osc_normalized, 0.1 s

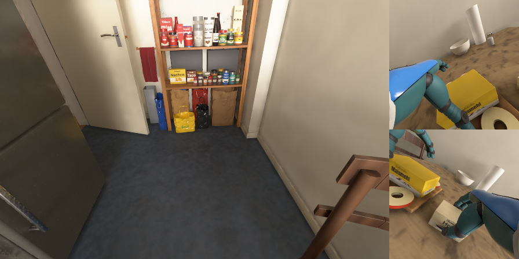R 510 -222 774, 15 29 -94, 93 27 24, 49, tips 15 14 125, 21 78 126, 4 78 126. L 518 -33 823, 28 -21 -94, -94 -26 -23, 96, tips 16 36 106, 21 -130 107, 4 -130 109. Base. Camera 345 522 1103, 1 83 -56, 100 -3 -3

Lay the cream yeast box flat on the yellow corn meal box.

[0.000, 0.000, 0.000, 0.000, 0.000, 0.000, 0.32, 0.000, -0.051, 0.001, 0.000, 0.030, 0.001, 0.000, 0.000, 0.000, -0.004, 0.098, 0.041, -0.001, 0.000, -0.027, -1.00, 0.000, 0.000, 0.000, 0.000, 0.000, 0.000, 0.000, 0.000, 0.000, 0.000, 0.000, 0.000]
